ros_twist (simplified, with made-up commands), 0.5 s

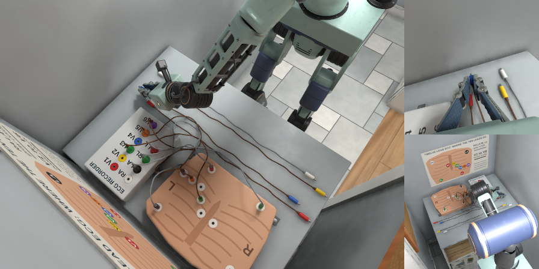R 549 -313 48, 2 -79 -61, -100 1 -5, 12. Base. Camera 800 171 828, -28 -28 -92, -61 79 -5

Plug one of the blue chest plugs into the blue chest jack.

twist: {linear: {x: 0.025, y: 0.014, z: 0.115}, angular: {x: 0.39, y: -0.39, z: -0.40}}
gripper: {position: 0.000}
cmd_vel: {linear: {x: 0.000, y: 0.000}, angular: {z: 0.000}}
